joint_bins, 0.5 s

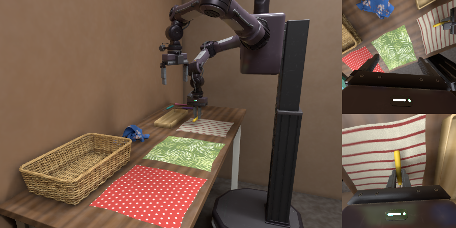R joints 76 14 -107 97 -72 -16 91, 367 -7 52, 0 0 -100, 99 -14 0, 14. L joints 137 60 -127 121 -84 21 110, 404 281 312, 0 0 -100, -57 -82 0, 110. Torso joints 780. Base. Camera 49 1356 489, 32 -90 -29, -95 -33 -3

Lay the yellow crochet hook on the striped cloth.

122 104 127 110 128 127 123 24 128 128 128 128 128 128 128 255 128 128 128 128
